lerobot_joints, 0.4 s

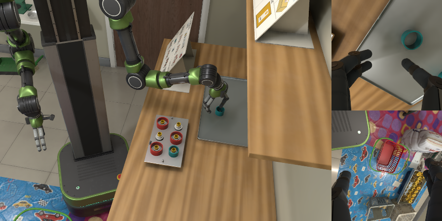R joints 0 -46 126 0 -100 0, 173 -220 785, 34 0 -94, 94 0 34, 126, tips 0 -75 146, 12 74 147, -12 74 147. L joints 53 6 108 -26 -84 -141, 315 615 917, 0 -1 -100, -10 100 -1, 52, tips 0 36 145, 12 -34 146, -12 -34 147. Torso joints 658. Base. Camera 1271 18 2012, -66 23 -72, 31 95 3
{"right_j1.pos": 0.2, "right_j2.pos": -45.8, "right_j3.pos": 126.0, "right_j4.pos": -0.1, "right_j5.pos": -100.5, "right_j6.pos": -0.3, "right_grip.pos": 100, "right_thumb_x.pos": 0.0, "right_thumb_y.pos": -74.9, "right_thumb_z.pos": 145.6, "right_index_x.pos": 11.5, "right_index_y.pos": 73.7, "right_index_z.pos": 146.7, "right_middle_x.pos": -11.5, "right_middle_y.pos": 73.7, "right_middle_z.pos": 146.7, "left_j1.pos": 52.6, "left_j2.pos": 6.4, "left_j3.pos": 107.9, "left_j4.pos": -26.2, "left_j5.pos": -83.8, "left_j6.pos": -141.3, "left_grip.pos": 42, "left_thumb_x.pos": 0.0, "left_thumb_y.pos": 35.5, "left_thumb_z.pos": 145.4, "left_index_x.pos": 11.5, "left_index_y.pos": -33.9, "left_index_z.pos": 146.2, "left_middle_x.pos": -11.5, "left_middle_y.pos": -34.1, "left_middle_z.pos": 146.6, "t1.pos": 658.2, "forward.pos": 0.0, "left.pos": 0.0, "turn_left.pos": 0.0}

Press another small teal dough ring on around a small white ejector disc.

{"right_j1.pos": 0.4, "right_j2.pos": -45.7, "right_j3.pos": 126.0, "right_j4.pos": -0.1, "right_j5.pos": -100.5, "right_j6.pos": -0.4, "right_grip.pos": 100, "right_thumb_x.pos": 0.0, "right_thumb_y.pos": -74.8, "right_thumb_z.pos": 145.6, "right_index_x.pos": 11.5, "right_index_y.pos": 73.6, "right_index_z.pos": 146.8, "right_middle_x.pos": -11.5, "right_middle_y.pos": 73.6, "right_middle_z.pos": 146.8, "left_j1.pos": 60.6, "left_j2.pos": 8.9, "left_j3.pos": 98.6, "left_j4.pos": -22.4, "left_j5.pos": -73.9, "left_j6.pos": -146.4, "left_grip.pos": 42, "left_thumb_x.pos": 0.0, "left_thumb_y.pos": 35.4, "left_thumb_z.pos": 145.3, "left_index_x.pos": 11.5, "left_index_y.pos": -34.3, "left_index_z.pos": 146.3, "left_middle_x.pos": -11.5, "left_middle_y.pos": -33.8, "left_middle_z.pos": 146.6, "t1.pos": 658.2, "forward.pos": 0.1, "left.pos": 0.2, "turn_left.pos": 0.0}
